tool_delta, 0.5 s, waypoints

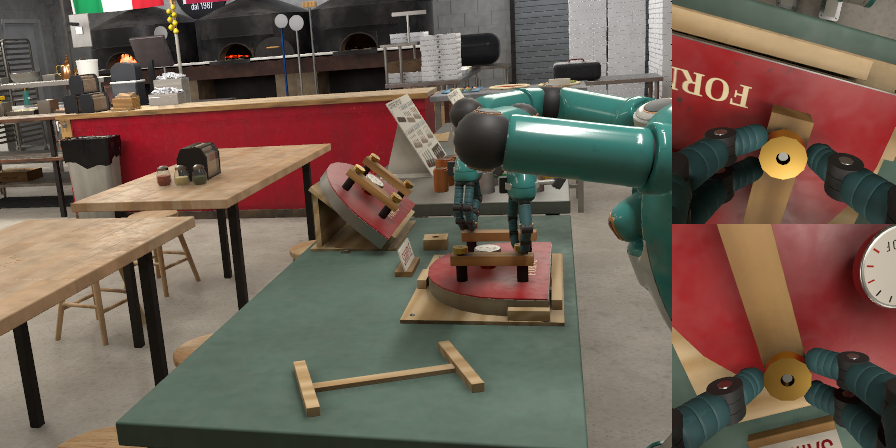R 265 409 1705, -1 100 -1, -47 -1 -88, 24, tips 0 -21 145, 12 21 146, -12 20 147. L 331 409 1492, 0 100 2, -7 2 -100, 24, tips 0 22 145, 12 -18 146, -12 -20 147. Base. Camera 522, -2 22 97, 100 8 0

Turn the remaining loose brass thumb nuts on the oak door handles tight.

R499502496500500401512t500494500i500506500m500507500 L500499496500500401512t500506500i500491500m500494500 B500500500
